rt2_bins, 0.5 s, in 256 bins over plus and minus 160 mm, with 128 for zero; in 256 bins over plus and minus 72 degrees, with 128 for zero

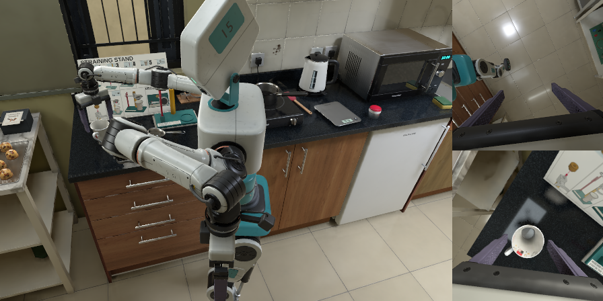R 635 -304 1001, 0 0 -100, -69 -72 0, 107. L 55 520 1172, 0 0 -100, 0 100 0, 128. Base. Camera 55 937 1850, 0 -79 -62, -100 -2 3

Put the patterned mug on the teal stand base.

0 128 128 119 128 128 128 42 128 128 128 128 128 128 0 128 128 128
